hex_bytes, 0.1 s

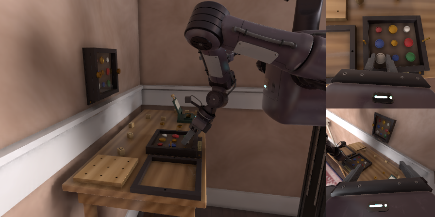R 235 33 1128, -87 36 -34, -45 -31 84, 110. L 91 332 797, -52 84 17, 32 0 95, 30. Base. Camera 383, 0 25 97, 100 0 0

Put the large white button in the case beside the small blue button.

80080080080080080000080280480D800800800FCB800800800
